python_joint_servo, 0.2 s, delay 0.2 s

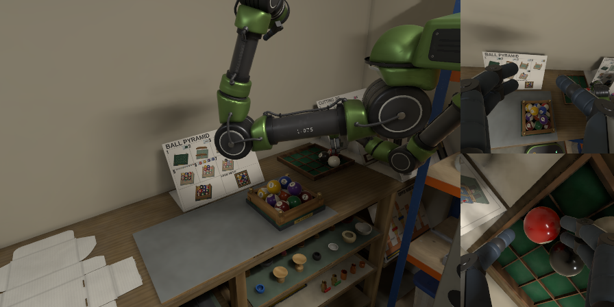R joints -4 23 85 -40 -69 -143, 683 -278 72, 12 -27 -95, -81 53 -25, 57, tips 0 -38 146, 12 37 146, -12 37 147. L joints 46 72 128 105 -105 136, 466 325 670, 83 -16 -53, -12 -99 11, 47, tips 0 33 145, 12 -32 147, -12 -32 146. Torso joints 647. Base. Camera -300 839 741, 80 -41 -43, -49 -87 -8
right.servo_j([-0.077, 0.398, 1.490, -0.693, -1.197, -2.503])
right.gripper.move(0.057)
right.move_thumb(0.000, -0.038, 0.146)
right.move_index(0.012, 0.037, 0.146)
right.move_middle(-0.012, 0.037, 0.147)
left.servo_j([0.794, 1.248, 2.227, 1.831, -1.840, 2.379])
left.gripper.move(0.047)
left.move_thumb(0.000, 0.033, 0.145)
left.move_index(0.012, -0.032, 0.147)
left.move_middle(-0.012, -0.032, 0.146)
torso.move(0.647)
base.move(0.000, 0.000, 0.000)

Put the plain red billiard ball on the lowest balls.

right.servo_j([-0.077, 0.387, 1.442, -0.709, -1.152, -2.461])
right.gripper.move(0.058)
right.move_thumb(0.000, -0.037, 0.145)
right.move_index(0.012, 0.036, 0.147)
left.gripper.move(0.048)
left.move_middle(-0.012, -0.033, 0.146)
